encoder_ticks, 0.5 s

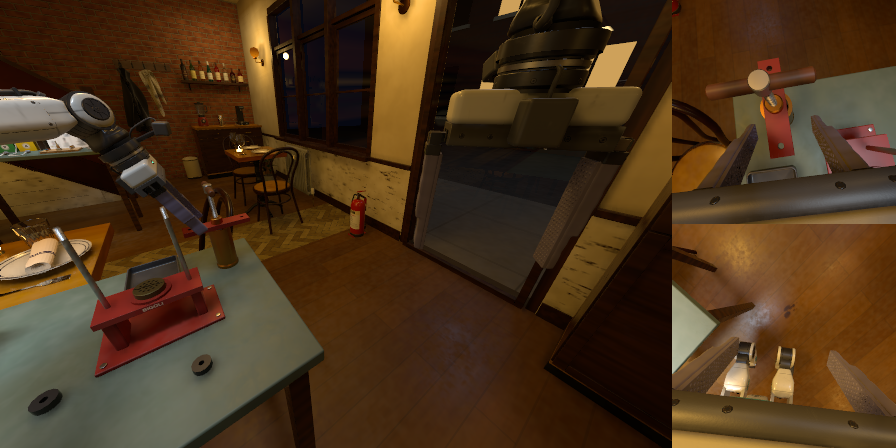R joints 140 16 -111 76 -43 98 -126, 434 -75 243, 0 0 -100, 0 -100 0, 128. L joints -26 122 21 69 137 -74 132, 526 491 149, 34 -26 -90, -62 -79 -1, 78. Torso joints 196. Base. Head 17 27. Camera 157 27 394, 85 26 -46, 29 -96 0
3639,2228,780,2917,1559,3159,619,128,1747,3432,2287,2835,3612,1209,3551,78,196,0,0,2048,2240,2360

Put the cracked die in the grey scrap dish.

3639,2228,780,2918,1559,3159,620,128,1979,3446,2160,3080,3474,1047,3605,64,196,0,0,2048,2240,2360
